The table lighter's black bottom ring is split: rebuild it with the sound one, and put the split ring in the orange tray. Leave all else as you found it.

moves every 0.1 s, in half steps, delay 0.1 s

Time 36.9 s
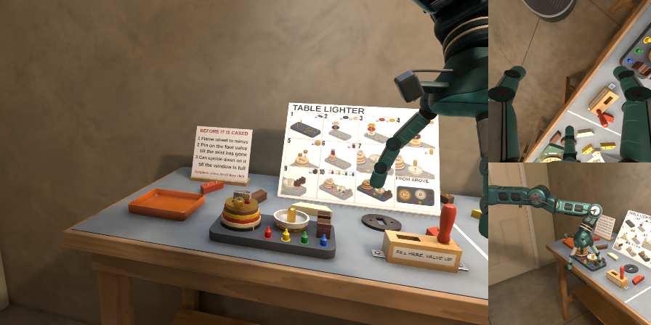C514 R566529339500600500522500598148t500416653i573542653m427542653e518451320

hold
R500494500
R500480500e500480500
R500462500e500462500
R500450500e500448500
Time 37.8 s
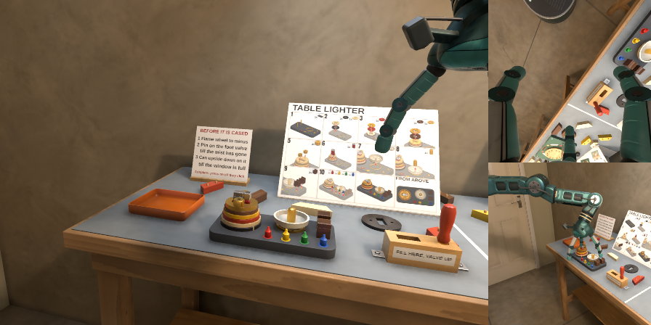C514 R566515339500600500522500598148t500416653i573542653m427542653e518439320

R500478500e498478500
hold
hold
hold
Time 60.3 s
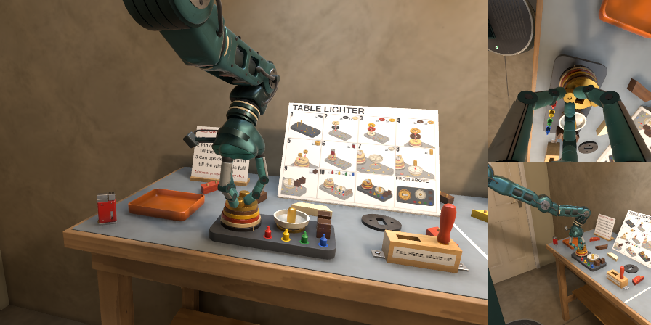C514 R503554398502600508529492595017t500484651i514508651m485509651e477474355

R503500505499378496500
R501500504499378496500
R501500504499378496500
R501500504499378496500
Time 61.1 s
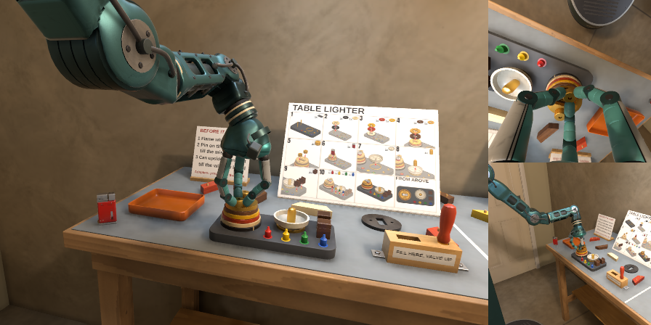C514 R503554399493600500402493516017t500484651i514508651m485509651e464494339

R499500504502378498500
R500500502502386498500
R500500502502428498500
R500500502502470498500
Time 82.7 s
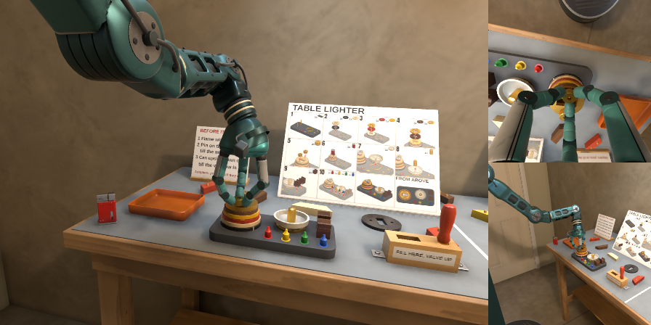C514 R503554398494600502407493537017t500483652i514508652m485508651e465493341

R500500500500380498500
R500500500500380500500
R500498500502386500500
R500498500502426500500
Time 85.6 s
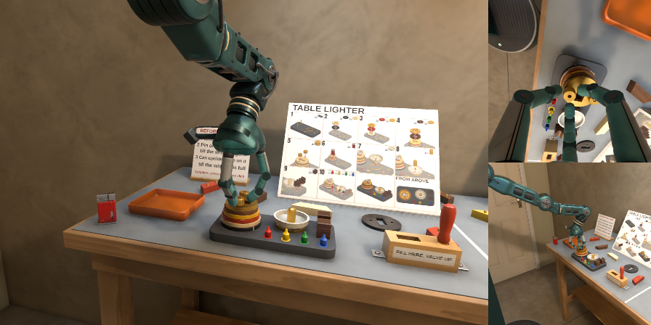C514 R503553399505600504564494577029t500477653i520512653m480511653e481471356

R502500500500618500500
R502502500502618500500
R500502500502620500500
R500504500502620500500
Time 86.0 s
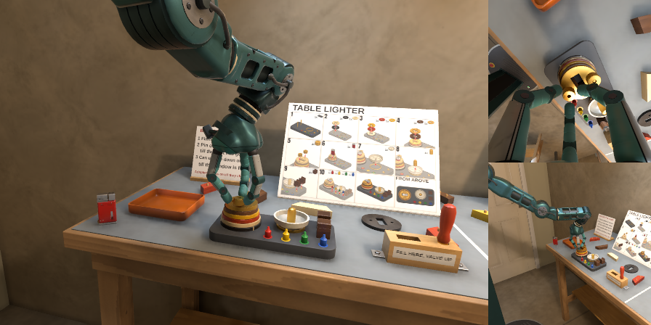C514 R503553399506600500600494504029t500477653i520512653m480511653e481482346

R500504500500618500500
R500504500500618500500
R500502500502594500500
R498502500502548500500
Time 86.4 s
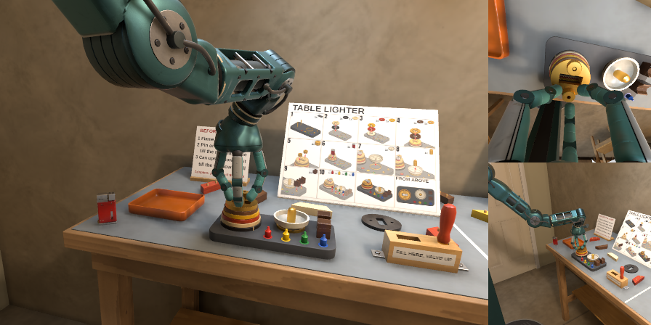C514 R503553399504600495574494433029t500477653i520512653m480511653e476492336

hold
hold
R500502500500500500500
R500500500
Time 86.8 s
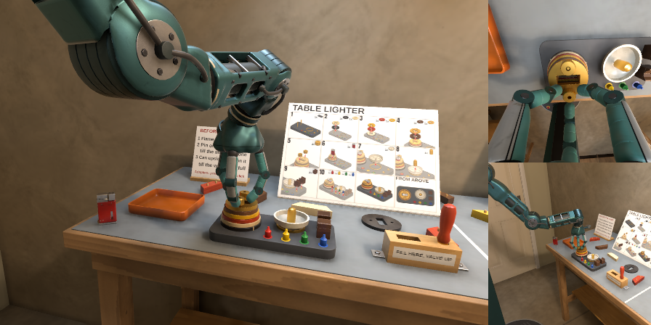C514 R503553399504600495570494428029t500477653i520512653m480511653e475493335

hold
Rt500506500i495497500m505497500
hold
Ri495497500m505497500
Rt500504498i495497497m505497497
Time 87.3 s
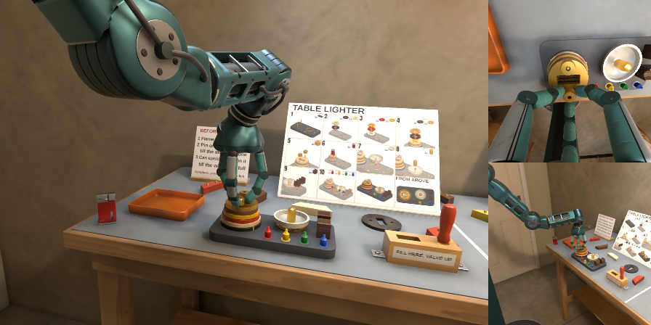C514 R503553399504600495570494428020t500482653i516509653m484509653e475493335

R500500500500474498500t500508496i491495495m509495495
R500502498500430498500t500509496i490494494m510494494
R500500498500396498500t500509496i489494494m511494494
R502498498500382500500t500510495i488493493m512493493
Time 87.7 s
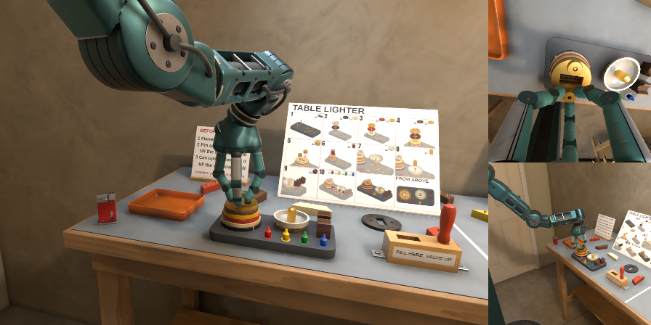C514 R503554399507600498592493462017t500483652i515508652m486508652e478489339

R502498498500380500500t500511495i487492493m513492493
R502498500500380500500
R502498500498380500500
R500498500498380498500
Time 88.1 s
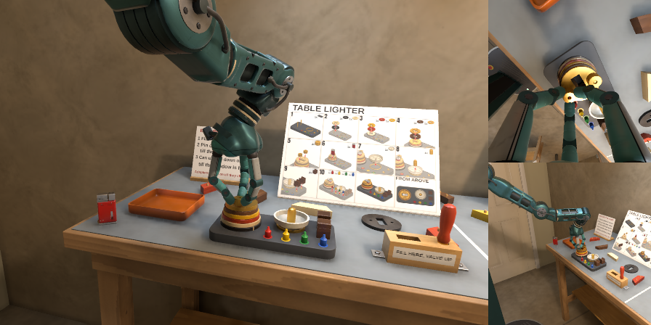C514 R503554399506600504590493544017t500483652i514508652m486508652e482477351

R502498498498380498500
R502498500498380498500
R502498500498380498500
R502498500500380498500
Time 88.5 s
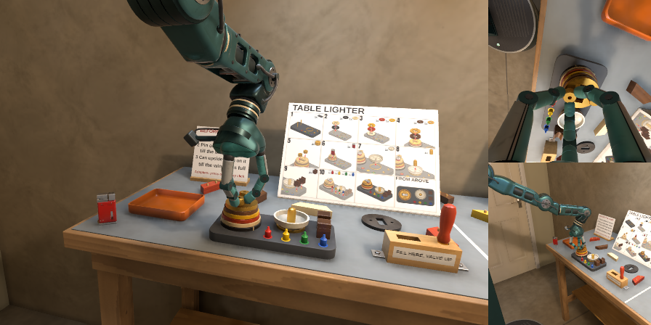C514 R503554399502600507527493596017t500483652i515508652m486508652e478472357

R502498500500380498500
R500498500498380498500
R500500500498380498500
R500500500498380498500
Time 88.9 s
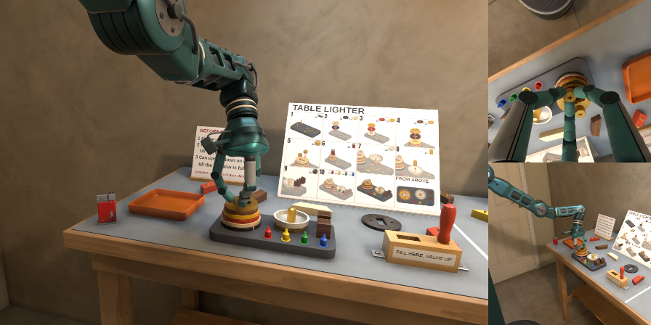C514 R503553399497600506446493584017t500483652i515508652m486508652e470483350

R500500500500380500500
R500500500500380500500
R500500500500380500500
R500500500500380498500
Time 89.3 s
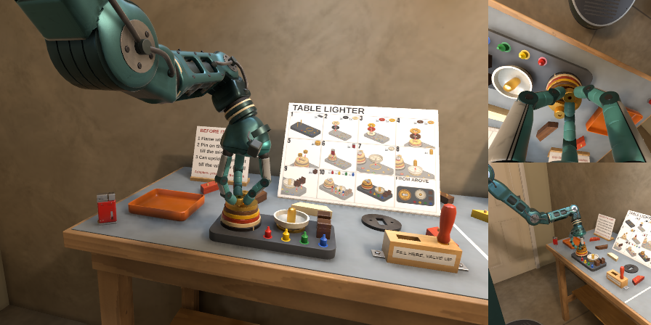C514 R503553399493600501401493515017t500483652i515508652m486508652e465494340

R500500498500380498500
R500500498500380500500
R500492498500406500500
R502480500502452500500
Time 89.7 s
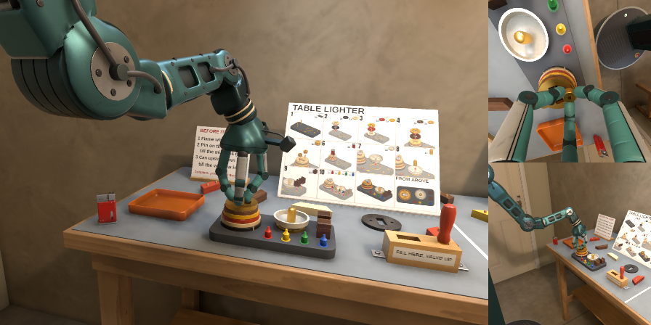C514 R503553399495600495420493440017t500484652i515508652m486508652e464499331

R486474498502484500500
R460480496
R432500496500496500500
R416522495500494500500
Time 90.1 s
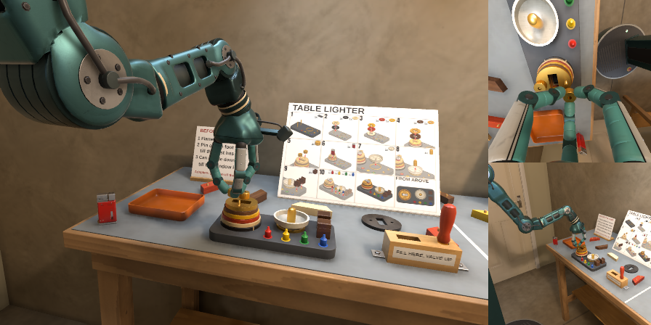C514 R496549398496600496425494434017t500484652i515508652m486508652e460501329

R416548493498494500500
R426568497500494502500
R446578498500496502500
R470576498
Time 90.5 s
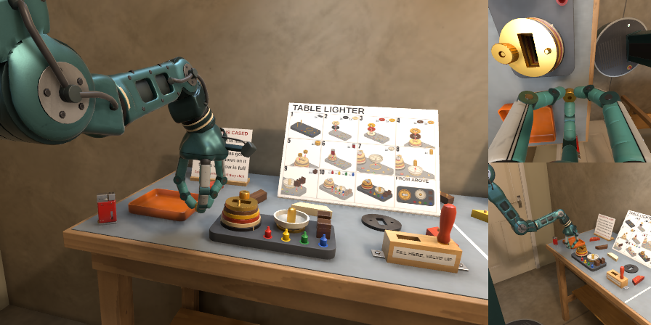C514 R481562397496600496428494431017t500484652i515508652m486508652e454504324

R486562498
R496544499
R500524500
R500510500
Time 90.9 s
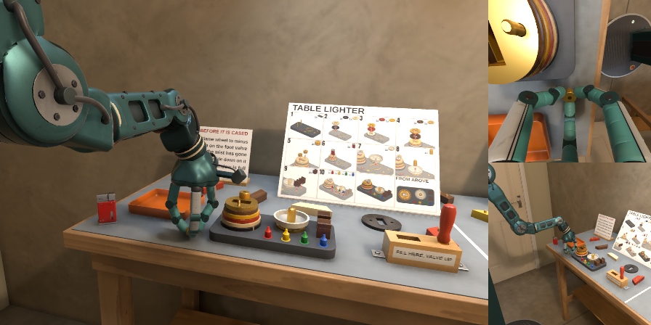C514 R480571397495600495428493431017t500484652i515508652m486508652e453504324

hold
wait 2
Rt500505498i493495497m507496497
Rt500501500i499500500m501500500
Rt500499500i501500500m499500500
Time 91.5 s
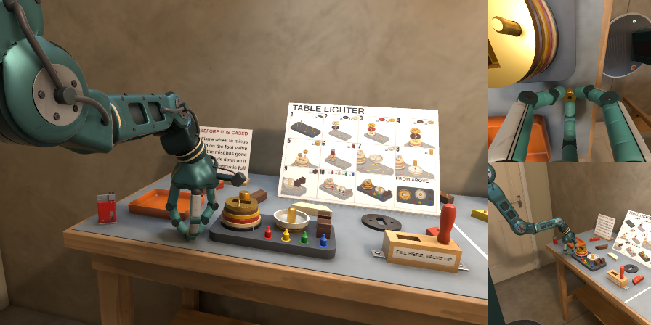C514 R480572397495600496428494431017t500483652i515509652m485508652e453504324

Rt500498500i501501500m499501500
Rt500498499i502501499m499501499
Rt500498499i502501499m498501499
Rt500498500i502501500m498501500
Rt500498500i502501500m498501500
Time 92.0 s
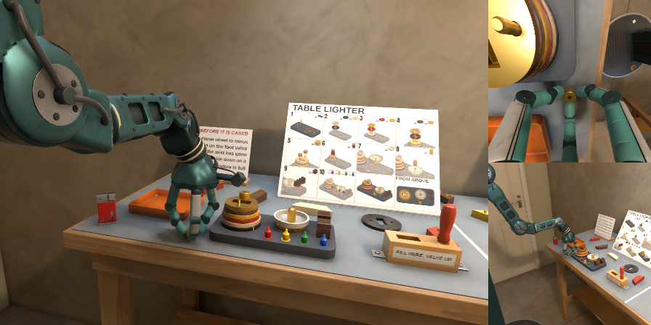C514 R480572397495600496428494431025t500479652i518510652m482510652e453504324

Rm498501501
Rt500498500
R500488502i501501501
R500466502
R492450515511518510500
R479448535524546528500
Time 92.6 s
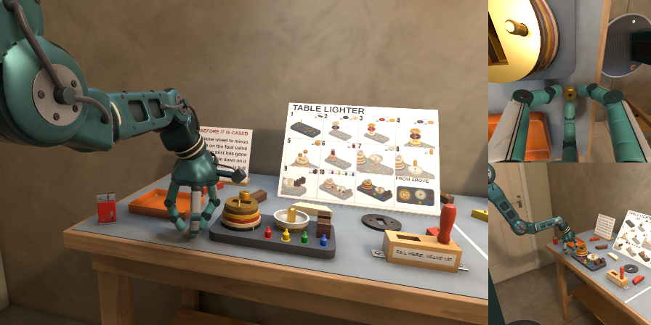C514 R479567398495600496427494432028t500477652i520511653m481511653e453504324

R474452555536570542500
R478458567541580549500
R489462571541582551500
R501458573541584553500
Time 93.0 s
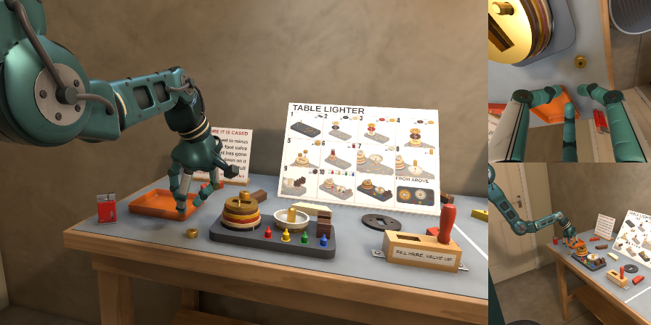C514 R475559408475594524408485464028t500477652i520511653m481511653e454504324

R516452569541586553500
R527448565539586550500
R542446557539586550500
R553446550537586552500
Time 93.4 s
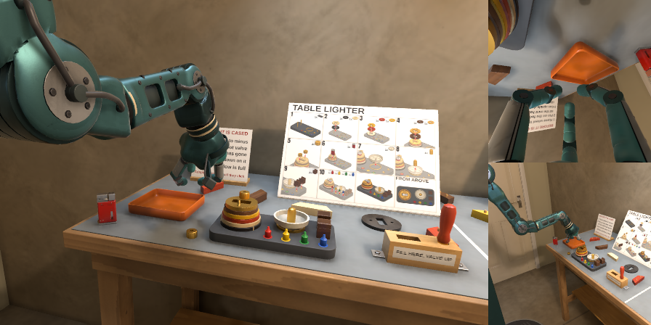C514 R478548425474567570415450517028t500477652i520511653m481511653e457503325

R565450538537586552500
R572452529535586552500
R579458514534586554500
R582464504534586554500
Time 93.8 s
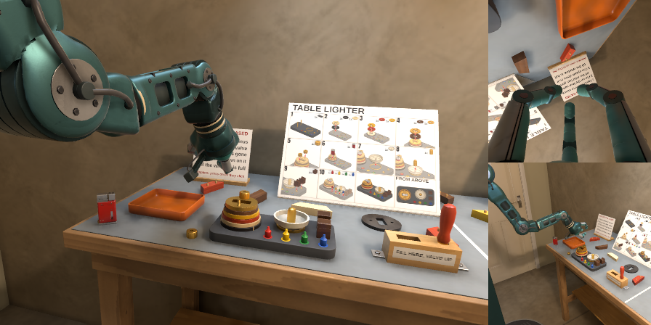C514 R492537433504542591458418539028t500477652i520511653m481511653e458502326

R586472491532586553500
R586478481530586553500
R582488468530586555500
R575498459530586555500
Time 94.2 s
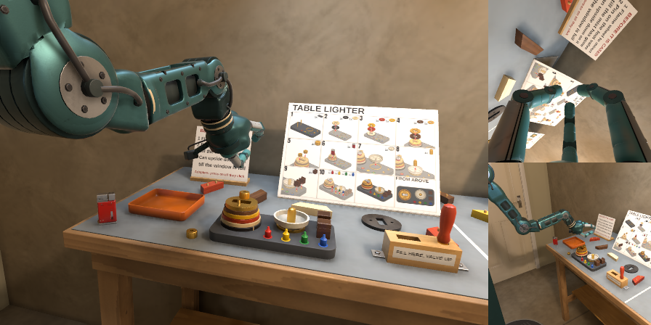C514 R511531430546531584514405527028t500477652i520511653m481511653e460502327

R566506449528586557500
R555514444528586557500
R543520440526586556500
R532528438526586556500
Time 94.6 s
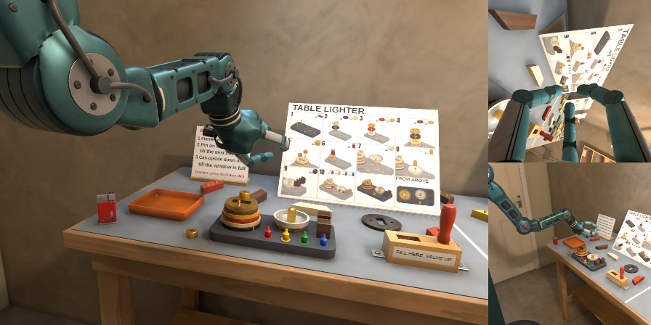C514 R524533419574541553556418486028t500477652i520511653m481511653e462501327

R517530438526586558500
R503534438523586560500
R490534444523586560500
R477534450521586562500
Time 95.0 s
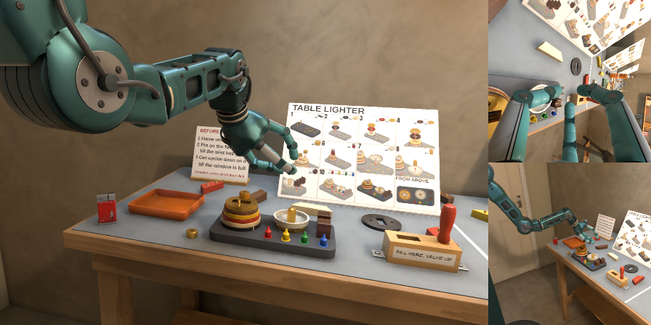C514 R527539407575563520562445443028t500477652i520511653m481511653e464501328

R464532458521586562500
R454526467521584562500
R447520478519582563500
R443512487517580563500
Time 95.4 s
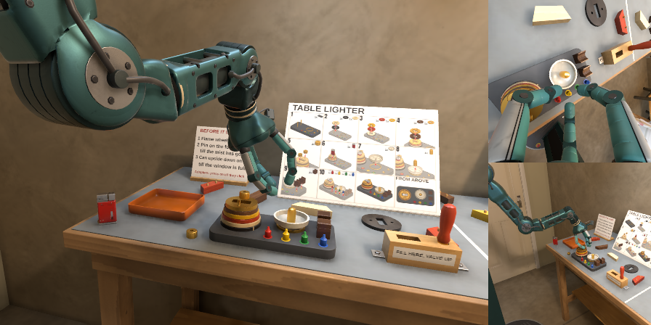C514 R520546397545589495532479408028t500477652i520511653m481511653e466500328

R446506498514570555500
R457500502512554540500
R473498504506534525500
R488498502502514512500
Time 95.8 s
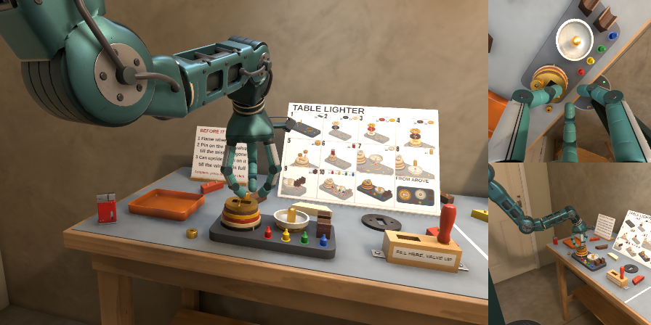C514 R508548396505600493489493401028t500477652i520511653m481511653e468499328

hold
hold
B501500500
B510500500
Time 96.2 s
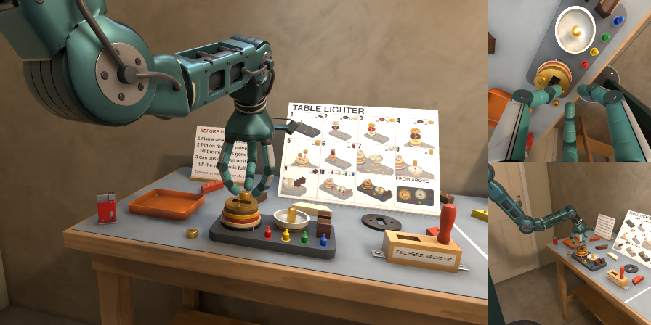C514 R507548397499600494483493402028t500477652i520511653m481511653e469499328

B524500500
B535500501
B535500501
B524500501
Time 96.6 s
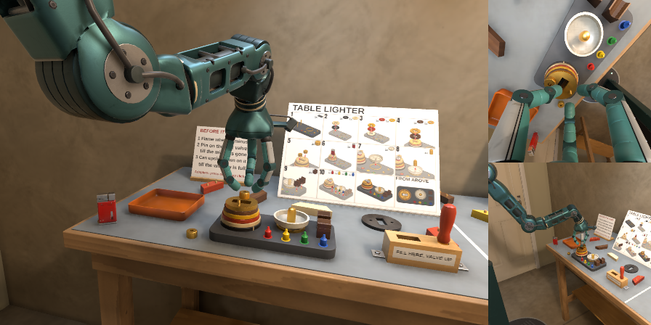C514 R506547406499600494483494402028t500477652i520511653m481511653e468499340

hold
hold
R501490480
hold
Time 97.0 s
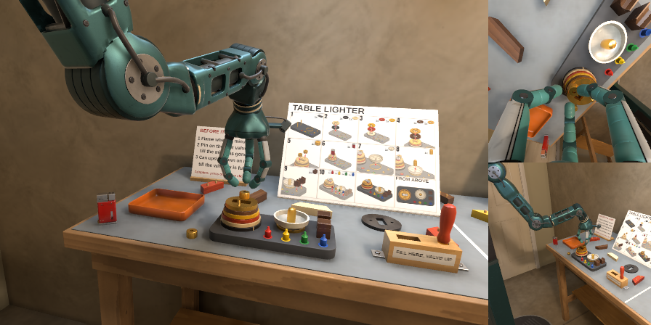C514 R506548411499600493483493402028t500477652i520511653m481511653e468499343

hold
hold
hold
hold
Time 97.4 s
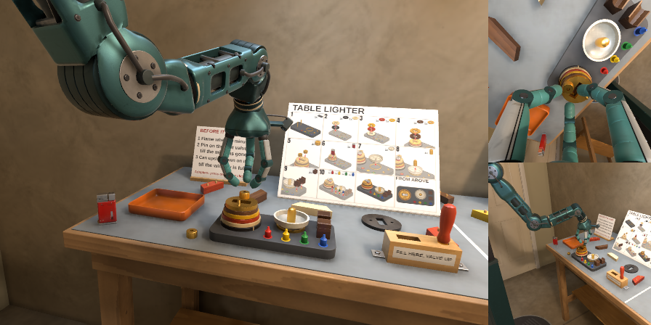C514 R506548411499600493483493402028t500477652i520511653m481511653e468499342

hold
hold
R498514500
R498530502
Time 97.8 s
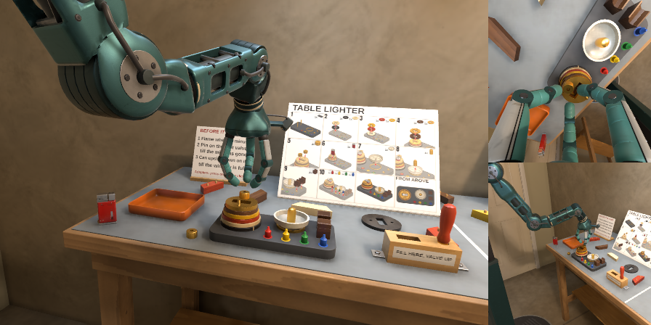C514 R506548410499600494483494402028t500477652i520511653m481511653e468499342

R498536500
R500528498
R501514496
hold
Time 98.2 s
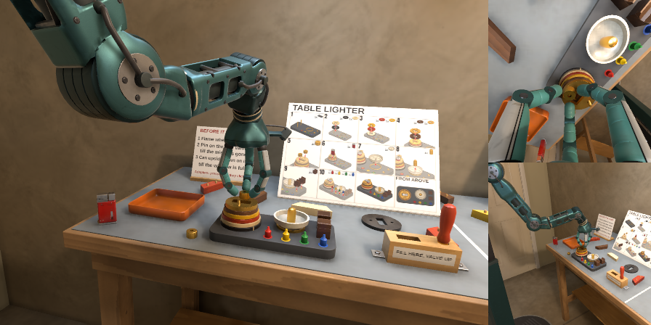C514 R506554410499600493483493402028t500477652i520511653m481511653e467500341

R500500500
hold
Rt500502501i497498500m503499500
Rt500504501i495497500m504497500
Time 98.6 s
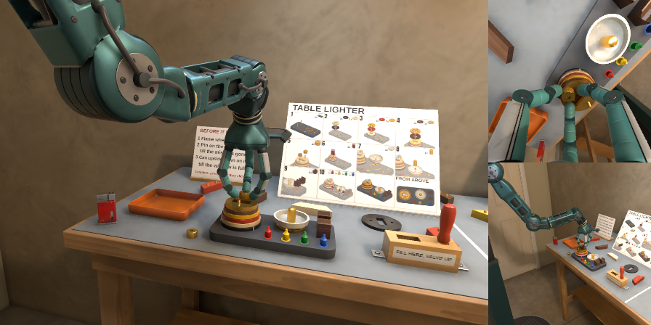C514 R506554410499600493483493402028t500477652i520511653m481511653e467500341

Rt500505500i495497500m505497500
Rt500502499i498499499m502499499
Rt500505498i494496497m506496497
Rt500509496i489494494m510494494
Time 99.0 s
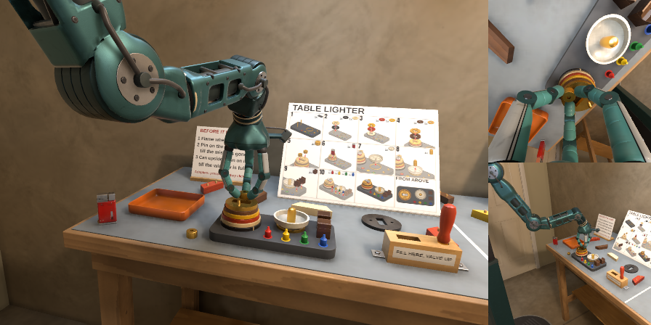C514 R506554410499600494483493402019t500481652i515509652m485509652e467500341

R500500500500492500500t500511495i487493493m513493493
R500498500500452500500
R500498498500408500500t500508497i491495496m509495496
R500498500500384500500
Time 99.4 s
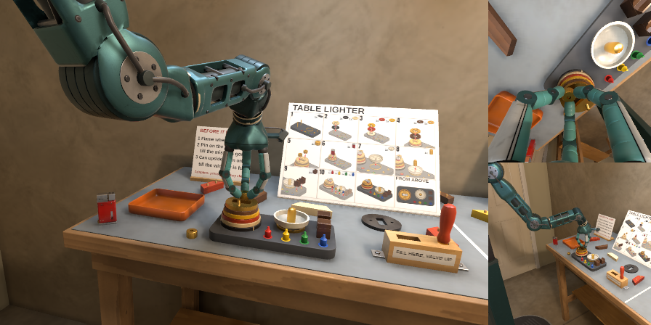C514 R506554410501600493515493401017t500482652i514508652m486508651e470498342

R500498500500380502500i490494495
R498498500500378502500t500510495i489493493m511494494
R498500498500378500500t500511495i487492492m512493493
R498500498500378500500i486492492m513492493
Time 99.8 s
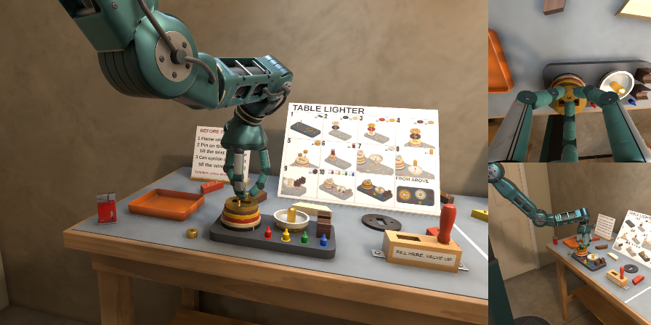C514 R506554410505600496578493438017t500482652i514508652m486508652e476493348

R498498498500380500500t500511495
R498498498500380500500
R498498498498378500500
R498498498498380500500
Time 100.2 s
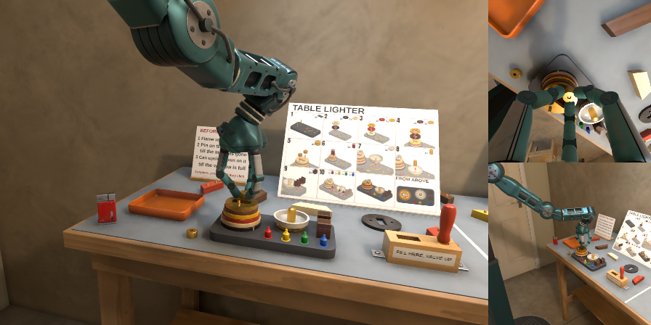C514 R506554410507600503596493528016t500482652i514508652m487508652e482480361

R498498498498378500500
R498498498498378500500
R499500496498378500500
R499500496498380500500
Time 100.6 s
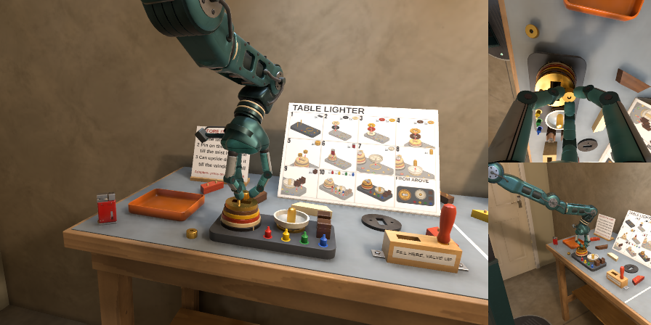C514 R506554410503600506542493591016t500482652i514508652m486508652e481471369

R499500496498378498500
R499500496500378498500
R499500496500378498500
R501500496500378498500
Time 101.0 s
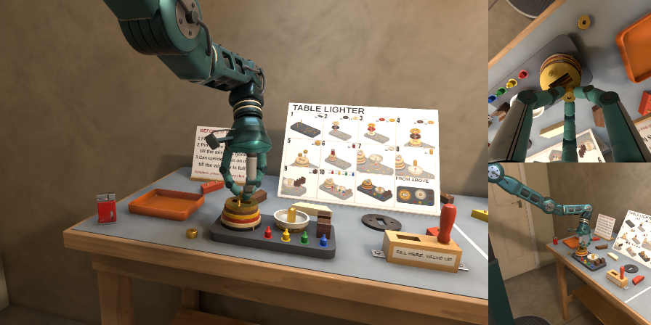C514 R506554410497600506459493591016t500482652i514508652m486508652e472482364

R501500496500378498500
R501500496500378498500
R501500496500378498500
R501500496500378500500
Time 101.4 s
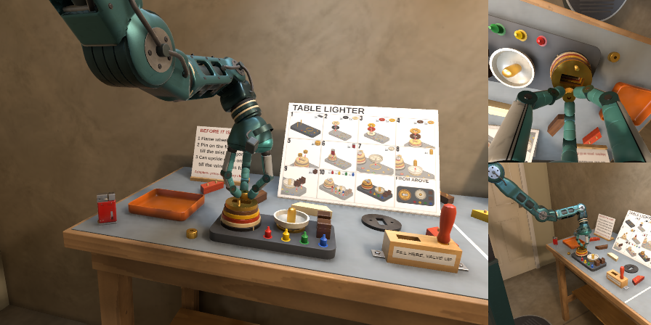C514 R506554410494600501405494530016t500482652i514508652m486508652e466493355

R500500498502378500500
R500500498504378501500
R500500498504386499500
R502500498504426499500
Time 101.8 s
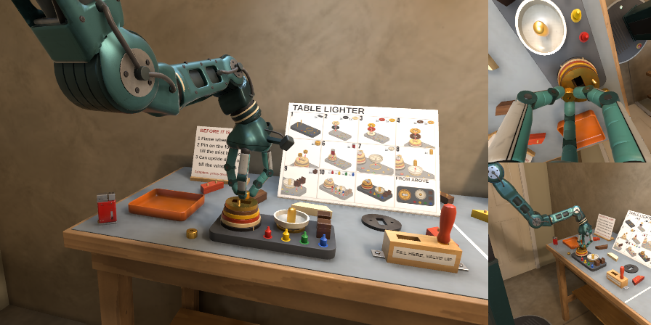C514 R506554410494600495414493449016t500482652i514508652m486508652e464499345

hold
R502500498502494500500
hold
hold
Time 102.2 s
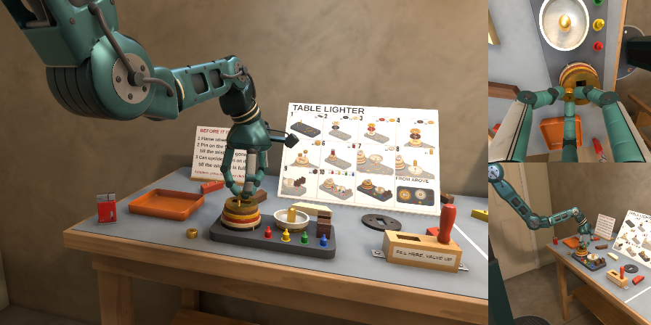C514 R506554410495600495422493438016t500482652i514508652m486508652e464500344

R500500498500500500500
hold
hold
hold
R502500498504504501500t500510496i489493494m511493494
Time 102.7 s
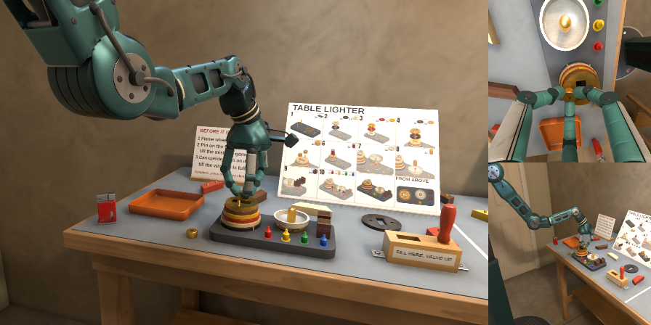C514 R506554410496600494422493437016t500482652i514508652m486508652e464499344

R504500499504508501500t500504499i495497498m505497498
R504500499504510501500t500499500i501500500m499500500
R502500500502518500500t500499500
R502500500502554500500t500498500i502501500m499500500
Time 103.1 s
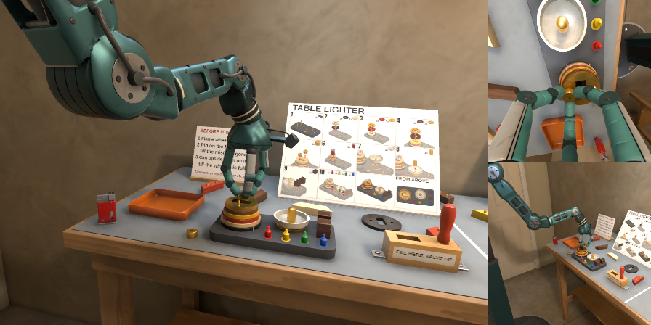C514 R506554410495600495418493443020t500480653i514508652m484509653e464499344

R502498500502592500500t500498500i502501500m499501500
R502496502502616500500t500497499i503502500m498501499
R499494504500620498500t500499500
R500496502500620500500
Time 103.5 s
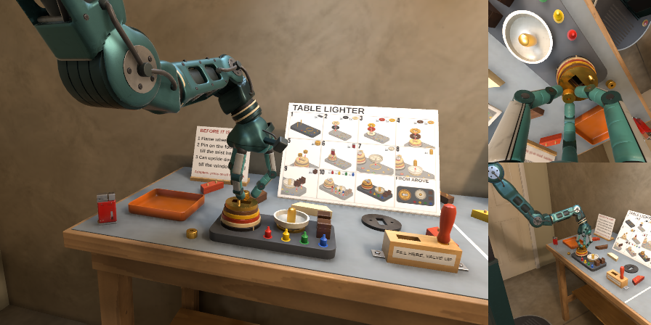C514 R506554410493600501401493512025t500478652i517510652m482510652e465495351

R500496500500620500500
R502498500500620500500i501501500m499501500
R500498500498620500500t500499500
R500500500498620502500i502501501m499501501
